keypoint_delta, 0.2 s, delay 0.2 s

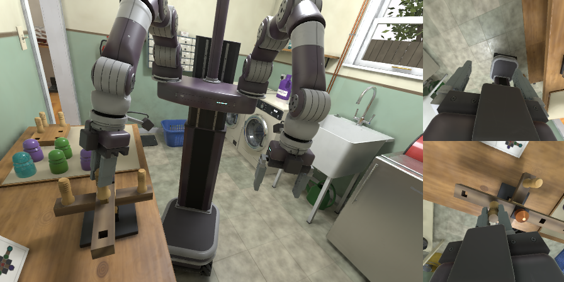R -206 310 356, -13 98 -17, -80 0 60, 23. L 219 312 397, 0 100 0, -99 0 10, 94. Base. Camera 1351, 7 45 89, 99 -15 0

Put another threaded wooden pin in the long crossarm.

R500519500481500513518501486 L500500500500501499500500499 B500500500
